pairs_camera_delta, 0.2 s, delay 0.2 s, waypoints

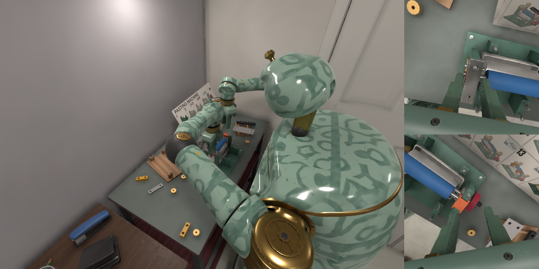R 126 -55 993, 3 79 61, -34 -56 75, 39. L 48 74 891, 3 79 61, 50 -54 68, 26. Base. Camera 1514, -3 -79 -61

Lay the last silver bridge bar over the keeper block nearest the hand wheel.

R: position x=-2 y=-5 z=-6 rotation rx=+0.0 ry=+0.0 rz=+0.2 | L: position x=-1 y=-6 z=-6 rotation rx=-0.4 ry=+0.6 rz=+0.0 | base forward=+0 left=+0 turn_left=+0.0
